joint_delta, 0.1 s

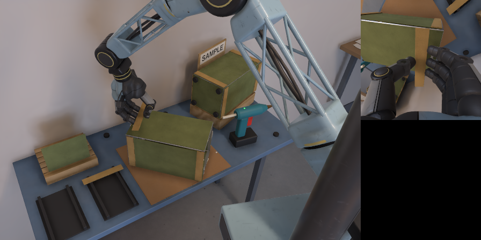R joints -29 45 12 88 -27 57 -11, 676 382 228, 7 -25 -97, 41 89 -20, 22, tips 0 -24 176, 30 21 178, 0 21 178, -30 21 179. Torso joints 571. Base. Camera -243 426 986, 74 -16 -65, -19 -98 3

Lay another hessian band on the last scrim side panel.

R540520492473624482399486t500508498i500495499m500497499r500496499 B500500500
